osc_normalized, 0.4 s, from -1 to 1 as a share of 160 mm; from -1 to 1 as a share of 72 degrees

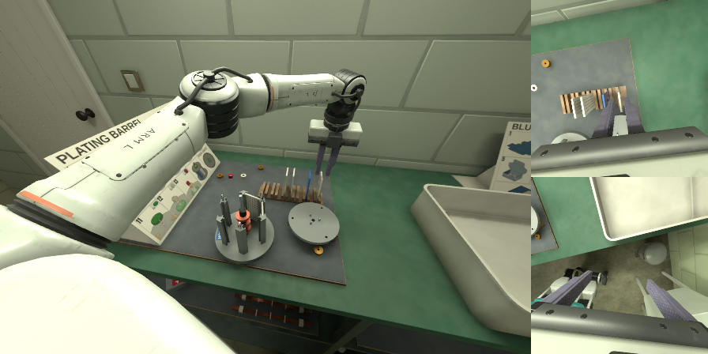R 383 -348 289, 0 0 -100, 0 -100 0, 128. L 642 138 147, 13 5 -99, 36 -93 0, 21. Head 32 38. Camera 143 46 488, 67 42 -62, 53 -85 0

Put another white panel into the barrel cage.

[0.000, 0.000, 0.000, 0.000, 0.000, 0.000, -1.00, -0.003, -0.003, -0.151, 0.000, 0.000, 0.000, 0.67, 0.000, 0.000]
